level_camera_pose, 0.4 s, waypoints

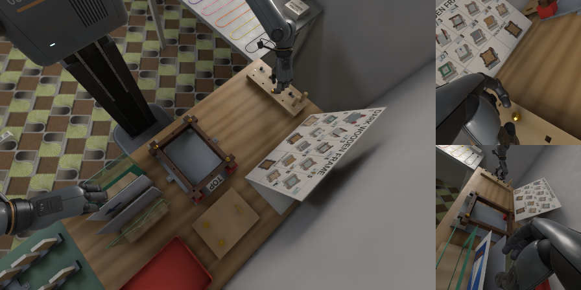R -308 560 46, 1 100 1, 92 -1 39, 31, tips 17 23 123, 26 70 125, 6 70 124, -13 40 67. L 281 762 549, 1 100 -2, -23 2 97, 12, tips 17 -26 107, 26 -66 109, 6 -44 75, -13 -40 67. Base. Camera 805, 4 94 34, 100 -4 0
R423640262501600501592499539031t500500500i500500500m500500500r500500500 L570690387501600498477502597012t500500500i500500500m500500500r500500500 B500500500

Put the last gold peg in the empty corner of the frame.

R423640261501600501592499539030t500501500i500501500 L570697385502600497477503597012
